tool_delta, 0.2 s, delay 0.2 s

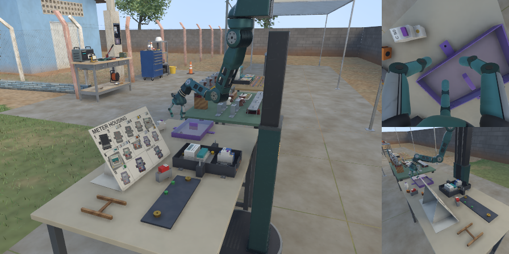R -89 537 1722, -9 99 14, 99 8 9, 64, tips 0 -40 152, 35 20 152, -35 20 152. Base. Camera 646, 0 34 94, 100 0 0

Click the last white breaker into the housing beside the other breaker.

R498402514502496481499t500500500i500500500m501500500 B500500500
